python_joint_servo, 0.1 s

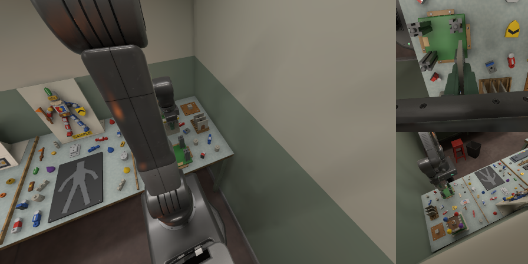R joints 5 20 112 0 48 85, 389 -96 208, 0 -1 -100, 100 0 0, 5. Torso joints 487. Base. Camera -99 -30 744, 58 -25 -77, -39 -92 0
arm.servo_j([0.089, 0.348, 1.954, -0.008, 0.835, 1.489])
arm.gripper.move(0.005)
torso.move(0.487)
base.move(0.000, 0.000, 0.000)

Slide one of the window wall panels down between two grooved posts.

arm.servo_j([0.062, 0.350, 1.994, -0.002, 0.795, 1.511])
arm.gripper.move(0.000)
